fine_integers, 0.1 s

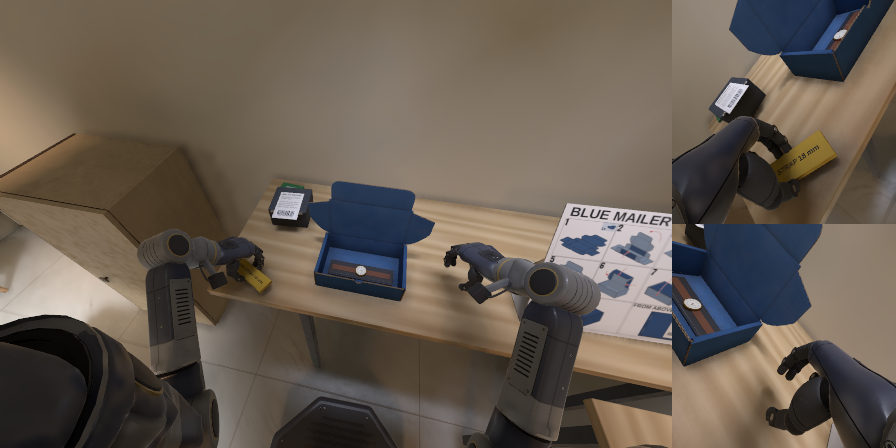R 468 -225 88, 13 5 -99, 91 38 14, 45, tips 15 17 125, 23 77 125, 6 77 125, -10 40 66, -22 39 60. L 418 300 39, 0 0 -100, -87 50 0, 34, tips 15 -22 124, 24 -71 125, 6 -71 125, -10 -41 57, -21 -41 52. Base. Camera 110 13 631, 65 11 -75, 16 -99 0
46771,-22535,8827,16955,25431,1753,4527,1496,1661,12483,2350,7697,12536,641,7679,12547,-969,4020,6639,-2164,3899,5971,41799,29986,3867,15777,-27165,-46,3376,1493,-2203,12426,2383,-7086,12513,603,-7073,12520,-953,-4100,5746,-2135,-4076,5175,0,0,0

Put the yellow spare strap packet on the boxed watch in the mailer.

46766,-22546,8818,16955,25431,1754,4467,1517,1678,12430,2333,7757,12505,632,7697,12544,-978,4045,6566,-2151,3905,5950,43186,28435,6647,15765,-27153,15,1876,1638,-4386,11824,2273,-6033,12269,565,-5799,12097,-1005,-4163,5631,-2118,-4126,5120,-6,-4,1
